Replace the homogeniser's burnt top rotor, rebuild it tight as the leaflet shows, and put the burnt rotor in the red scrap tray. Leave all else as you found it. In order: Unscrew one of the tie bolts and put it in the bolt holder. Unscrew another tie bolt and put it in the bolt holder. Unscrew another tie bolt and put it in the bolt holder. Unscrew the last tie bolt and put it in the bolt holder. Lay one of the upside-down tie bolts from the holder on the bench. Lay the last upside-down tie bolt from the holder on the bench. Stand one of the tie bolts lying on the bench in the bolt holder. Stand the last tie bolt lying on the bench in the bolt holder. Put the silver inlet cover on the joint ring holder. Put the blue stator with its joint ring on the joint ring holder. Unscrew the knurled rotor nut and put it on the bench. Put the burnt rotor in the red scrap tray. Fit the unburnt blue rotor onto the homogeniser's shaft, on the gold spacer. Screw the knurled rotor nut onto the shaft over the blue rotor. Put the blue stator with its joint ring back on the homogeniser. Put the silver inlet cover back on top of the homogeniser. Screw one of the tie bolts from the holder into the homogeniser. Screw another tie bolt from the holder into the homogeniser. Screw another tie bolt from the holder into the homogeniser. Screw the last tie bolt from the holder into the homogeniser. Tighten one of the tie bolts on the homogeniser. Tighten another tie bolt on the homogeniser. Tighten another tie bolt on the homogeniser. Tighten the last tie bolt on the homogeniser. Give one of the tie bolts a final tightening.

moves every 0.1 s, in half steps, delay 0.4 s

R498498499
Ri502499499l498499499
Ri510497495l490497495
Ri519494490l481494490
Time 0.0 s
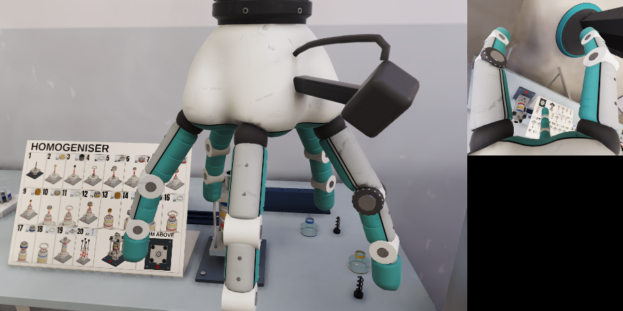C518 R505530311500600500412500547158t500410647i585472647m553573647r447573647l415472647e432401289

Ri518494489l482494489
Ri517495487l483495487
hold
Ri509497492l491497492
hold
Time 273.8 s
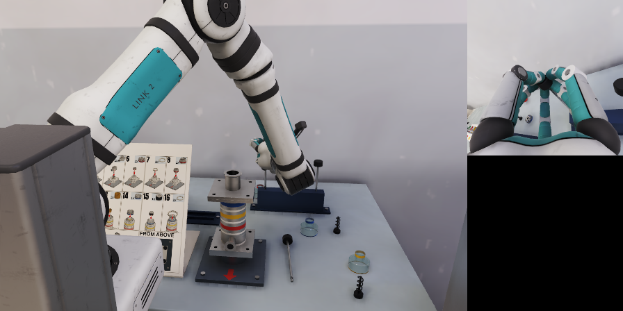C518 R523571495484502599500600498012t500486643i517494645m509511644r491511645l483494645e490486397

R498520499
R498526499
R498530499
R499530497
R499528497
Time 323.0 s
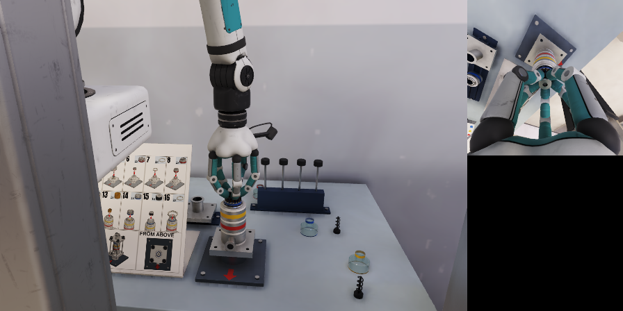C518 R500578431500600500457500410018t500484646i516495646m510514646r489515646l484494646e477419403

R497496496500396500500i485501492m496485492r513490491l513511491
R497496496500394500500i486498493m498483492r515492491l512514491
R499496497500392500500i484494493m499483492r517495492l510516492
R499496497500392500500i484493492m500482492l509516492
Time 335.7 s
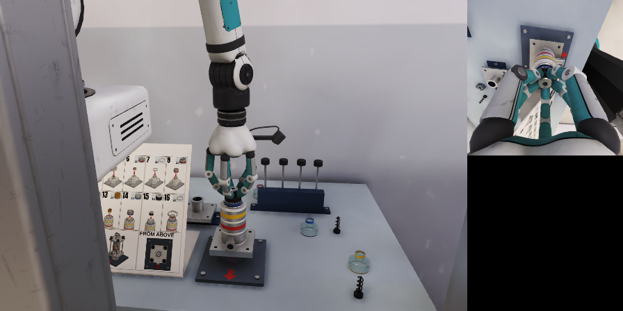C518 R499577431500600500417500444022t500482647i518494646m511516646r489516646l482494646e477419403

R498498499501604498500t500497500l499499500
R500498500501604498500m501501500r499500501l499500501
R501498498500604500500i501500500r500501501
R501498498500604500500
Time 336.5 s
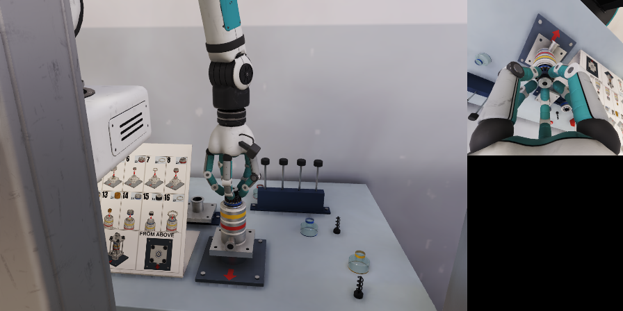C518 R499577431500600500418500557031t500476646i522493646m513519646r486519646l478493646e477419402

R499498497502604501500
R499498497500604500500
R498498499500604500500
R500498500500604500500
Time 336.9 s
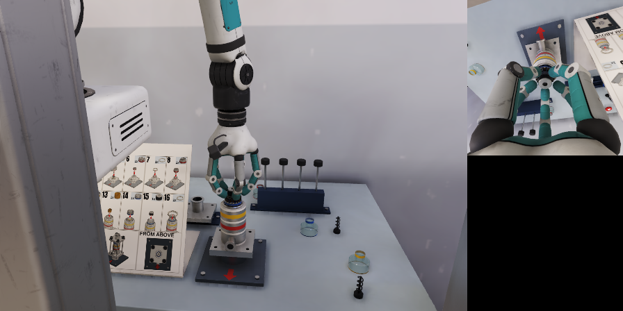C518 R499577431500600500481500598031t500476646i522493646m513519646r486519646l477493647e477419403

R501498498500604500500
R499498497500602500500
R499500497500604500500
R499500497500604500500
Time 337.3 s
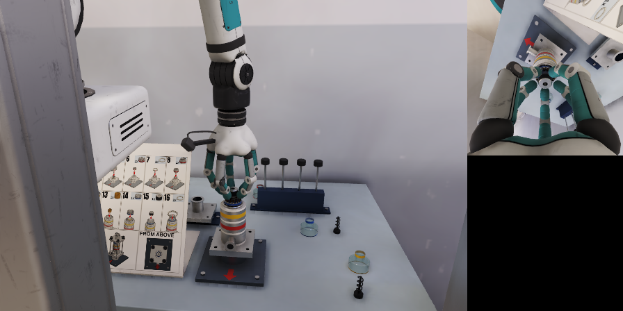C518 R499577431500600500562500578032t500476646i522493646m514519646r486519646l477493647e477419403

R499498497500604500500
R499498497500604500500
R499498497500604500500
R501498498500604500500
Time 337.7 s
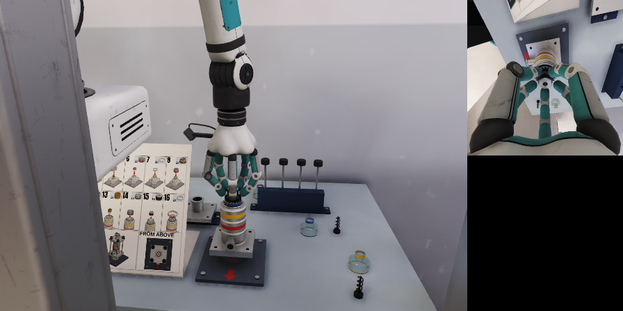C518 R499577431500600500597500523032t500476646i522493646m514519646r486519646l477493647e477419403

R501498498501604498500
R499500497501604498500
R499500497500604500500
R499498497500604500500
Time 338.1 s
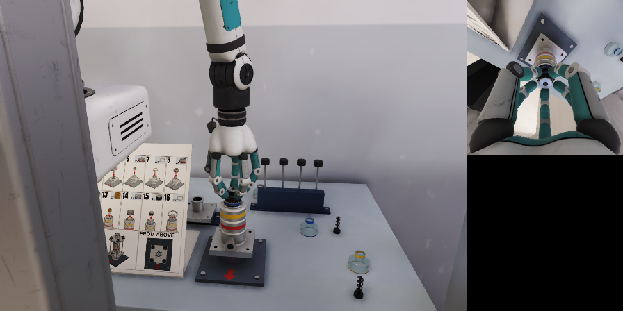C518 R499577431500600500580500441032t500476646i522493646m514519646r486519646l477493647e477419403

R499498497500604500500
R499498497500602500500
R501498498500576500500
R501498498500536500500
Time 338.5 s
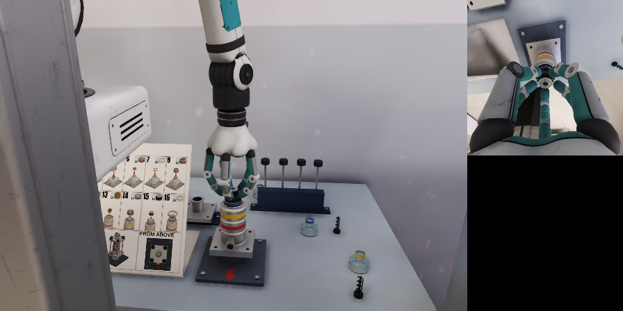C518 R499577431500600500526500403032t500476646i522493646m514519646r486519646l477493647e477419403

hold
hold
Rt500502500i499500500m499499500r501499500l502500500
R499498497501498498500t500505500i496501500m498497500r503496500l505501500
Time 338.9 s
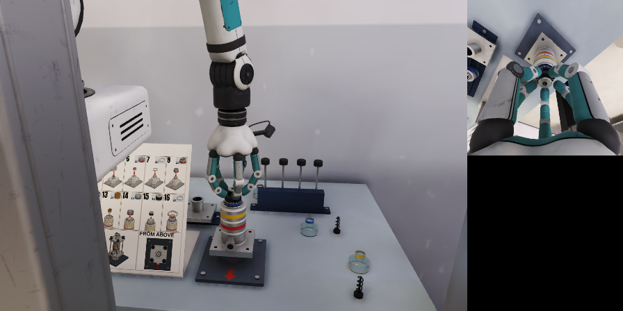C518 R499577431500600500458500409032t500476646i522493646m514519646r486519646l477493647e477419403

R499498497501496498500
R498498499500492500500t500505500i496501500m498497500r503496500l505502500
R498500499500486500500i496501500m497497500r503497500
R499500497500474500500t500501500i499500500m499500500r501499500l501501499
R499498497500442500500t500506497i492503496m496494496r505493495l509503495
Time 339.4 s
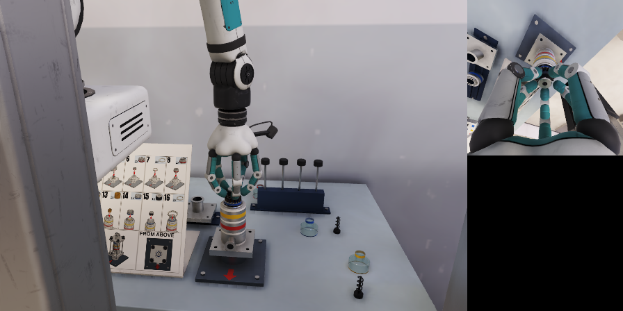C518 R499577431500600500455500411029t500478647i521493646m513518646r486518647l479493647e477419402

R499498497500412500500t500511493i485505490m492487491r510487490l516505490
R499500497500398500500t500513492i482506489m490485490r512485489l519506489
R499498497502396501500t500514492i481506488m490484489r512484488l520507488
R499496497502394501500l519507488
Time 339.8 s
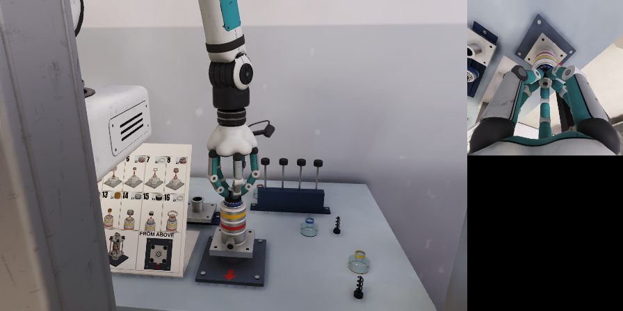C518 R499577431500600500470500405021t500482647i518494647m511516646r489515647l483494647e477419403

R501498498500394500500i481506488r512483488
R501498498500394500500m490484489
R501496498500394500500
R501498498500394500500
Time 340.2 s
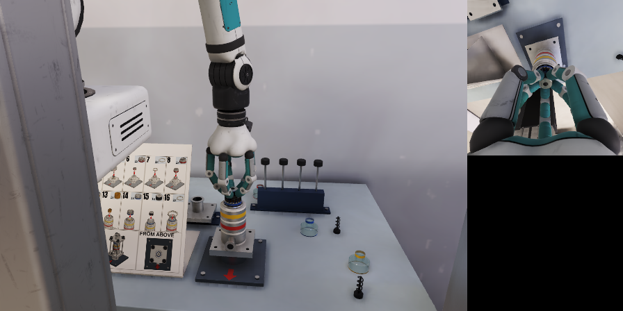C518 R499577431500600500534500406018t500484646i517495645m510515645r490514646l485494646e477419403

R501498498500394500500
R499498497500394500500
R498498499500394500500
R498498499500394500500
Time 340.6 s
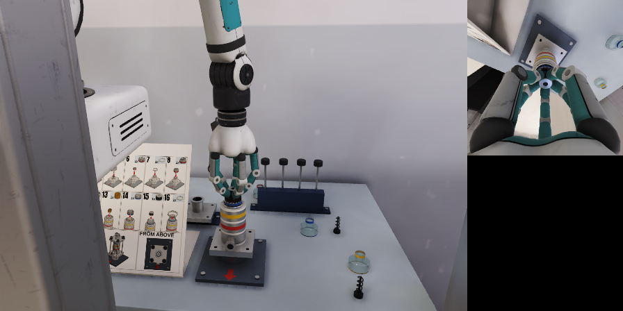C518 R499577431500600500594500466018t500483646i516494645m510514645r490513646l484495646e477419403

R498498499500396500500
R498498499500396500500
R498498499500394500500
R498498499500394500500
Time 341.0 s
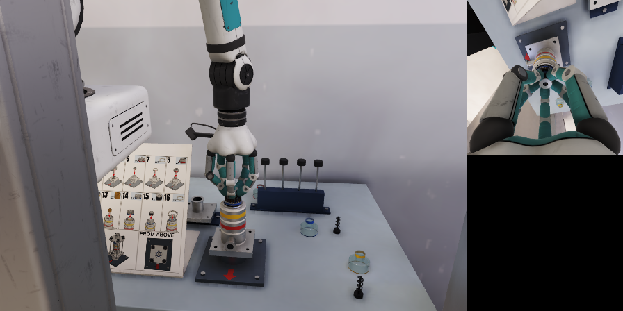C518 R499577431500600500591500542018t500484646i516494645m510515645r490513646l484495646e477419403

R498498499500394500500
R498498499500394500500t500514492m491484489
R498498499500394500500
R499498497500394500500
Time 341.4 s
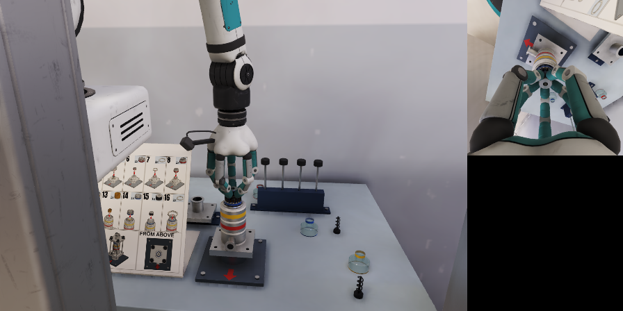C518 R499577431500600500535500594018t500483646i516494645m510514645r490513646l484495646e477419403

R497498496500394500500
R497498496500394500500
R497498496500394500500
R497498496500394500500
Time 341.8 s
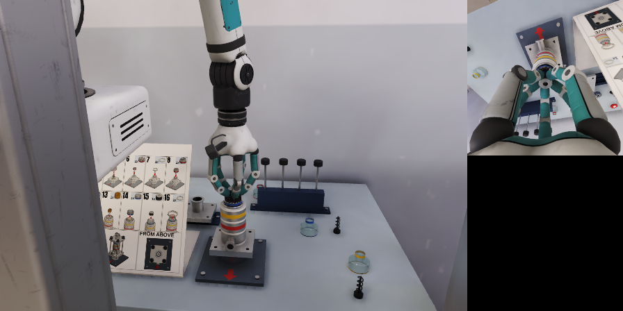C518 R500577431500600500459500591018t500483646i516494645m510514645r490513646l484495646e477419403

R497498496500394500500
R497498496500394500500
R499498497500396500500m492484490r511483488
R499498497500396500500
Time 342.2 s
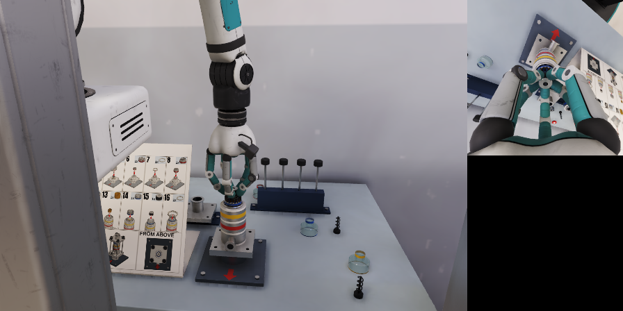C518 R500577431500600500407500536018t500483646i516494645m510514645r490513646l484495646e477419402

R499498497500422500500
R499498497500462500500
hold
hold
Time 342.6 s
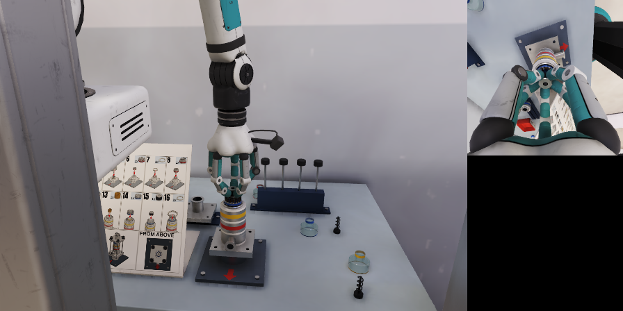C518 R499577431500600500408500460018t500483646i516494645m510514645r490513646l484495646e477419402

Rt500513492i482507488r510484488
R499498497500502500500t500507497i491503495m496492496r505492495l509503495
R499498497500506500500t500499500i499500500m499500500r500500501l501500500
R499498497500510500500i501500500m500501500r500501500l499500500
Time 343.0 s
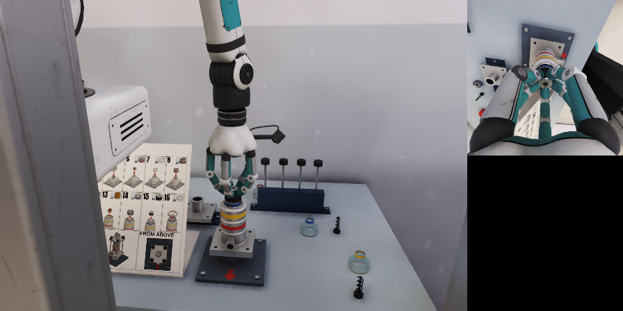C518 R499577431500600500422500437018t500483646i516494645m510514645r490513646l484495646e477419402

R499498497500514500500m500501500
R499498497500522500500t500500499i501500499m501501499r499500499l500500499
R499498497500536500500t500499499r499501499l499500499
R499498497500564500500t500497500i503500500m502503500r497502500l497499500
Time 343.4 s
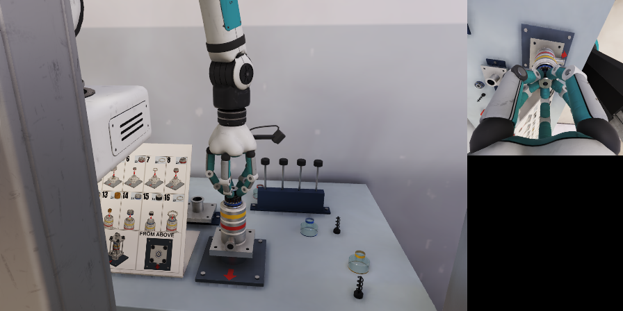C518 R499576431500600500420500440020t500482646i517493646m511515646r489514647l483494646e477419402

R499498497500590500500t500497500i503500500m501502500r498502500l497499500
R501498498500602500500i502500500m500501500l498499500
R501498498500604500500m500500501r499502500l498499500
R501498498500604500500t500499500i501500500m501501501
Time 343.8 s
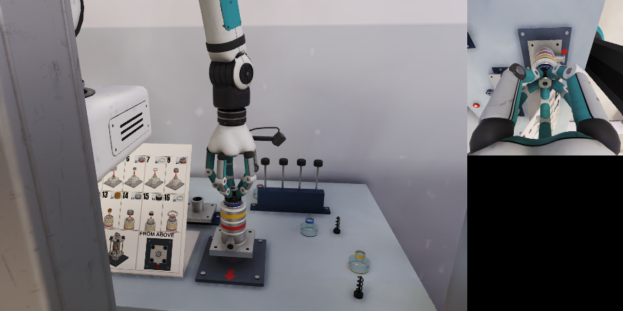C518 R499576431500600500406500466024t500480646i519493645m512516645r488516646l481494646e477419402

R499500497500604500500t500499501i501500501r499502501l498500501
R499500497500604500500t500499501i501500501m501501501
R499498497500604500500
R499498497500604500500
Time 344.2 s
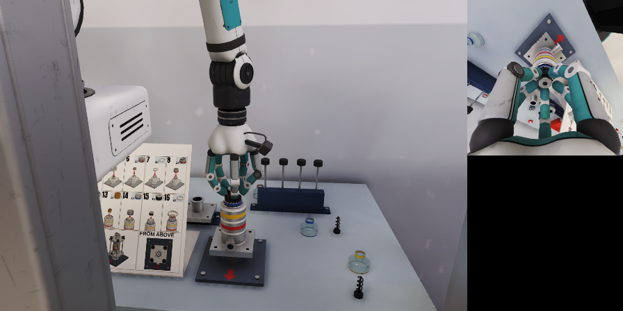C518 R499576431500600500409500540028t500478646i521493645m513518646r487518646l479493646e477419402

R499498497500604500500
R501498498500604500500
R501498498500604500500
R499498497500604500500
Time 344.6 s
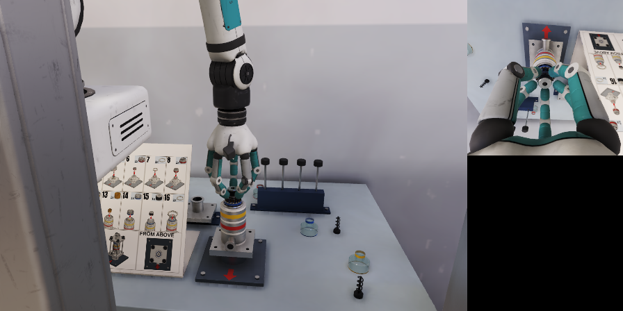C518 R499576431500600500462500593031t500477647i522493646m514519647r486519647l477493647e477419402

R499500497500604500500
R498500499500604500500
R500498500500604500500
R499498497500602500500
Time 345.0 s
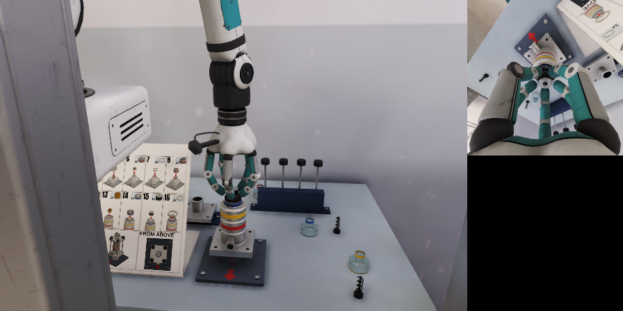C518 R499576431500600500528500596031t500477647i522493646m514519647r486519647l477493647e477419402

R500498496500602500500
R499498497500604500500
R499498497501604498500
R499498497501604498500
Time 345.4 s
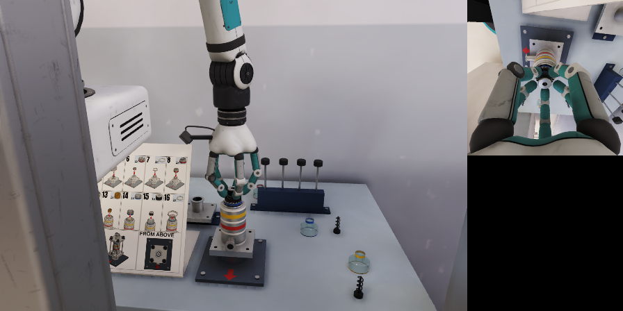C518 R499576431500600500587500549031t500477647i522493646m514519647r486519647l477493647e477419403

R499498497502604501500
R501498498502604501500
R501500498500604500500
R501500498500604500500
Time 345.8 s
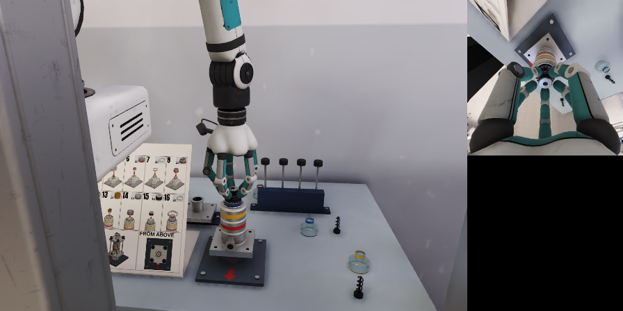C518 R499576431500600500594500466031t500477647i522493646m514519647r486519647l477493647e477419402

R498498499500604500500
R499498497500604500500
R499498497500604500500
R499498497500604500500
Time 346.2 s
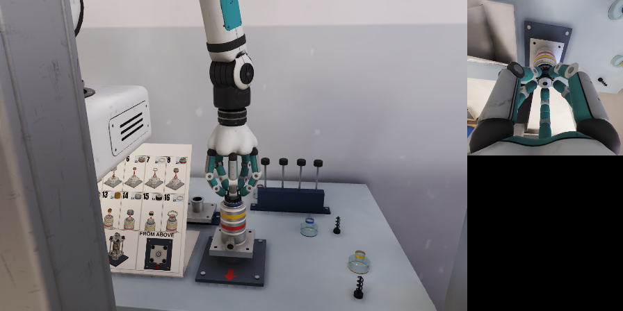C518 R499577431500600500544500410031t500477647i522493646m514519647r486519647l477493647e477419402

R499498497500576500500
R499498497500536500500
hold
hold
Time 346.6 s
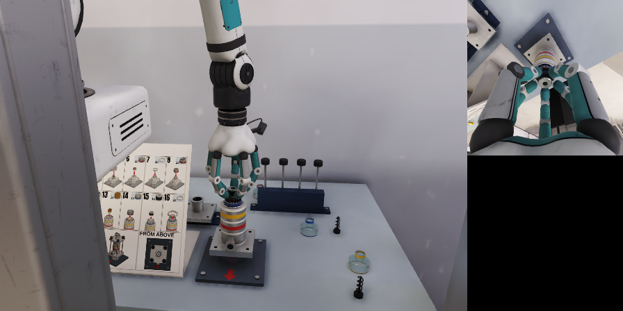C518 R499576431500600500469500405031t500477647i522493646m514519647r486519647l477493647e477419402

Rt500501500l501500500
R501500498500498500500t500504500i497501500m498497500r502497500l504501500
R501500498500496500500t500505500i496501500m497496500r503496500l505501500
R499498497500496500500t500505500i495501500m497496500r503496500l505501500
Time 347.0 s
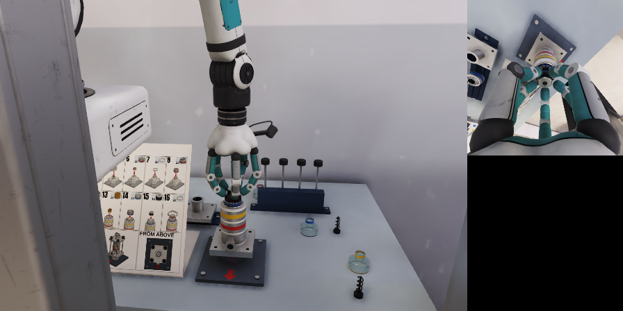C518 R499576431500600500454500411031t500477647i522493646m514519647r486519647l477493647e477418402

R499498497500494500500i495501500m497496500r503496500l504501500
R499498497500486500500t500505498i494502497m496494497r504495497l507502497
R499498497500474500500t500510494i487505492m492488492r509488492l514505491
R499500497500442500500t500513492i484506489m490485489r511486489l518506488
R499498497500412500500t500511494i486504492m492488491r509488492l515506491
